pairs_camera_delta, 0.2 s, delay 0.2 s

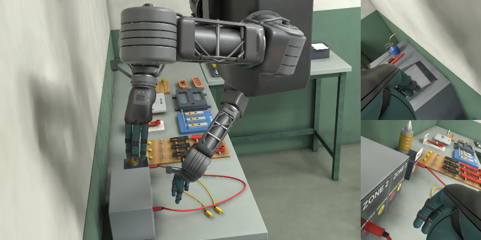R -11 264 1719, -19 90 40, -10 -42 90, 26, tips 15 26 125, 24 68 125, 7 67 125, -10 40 66. L -113 55 1244, -3 85 53, 7 -52 85, 96, tips 15 12 123, 21 -106 124, 4 -106 125, -13 -107 122. Base. Camera 1050, -7 -90 -42

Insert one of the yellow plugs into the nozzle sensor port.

R: position x=+10 y=-9 z=-2 rotation rx=+0.6 ry=-10.9 rz=-4.7 grip=-15 thumb thumb_x=+1 thumb_y=+14 thumb_z=-3 index index_x=-1 index_y=-8 index_z=-1 middle middle_x=-1 middle_y=-7 middle_z=-2 ring ring_x=+0 ring_y=+0 ring_z=-1
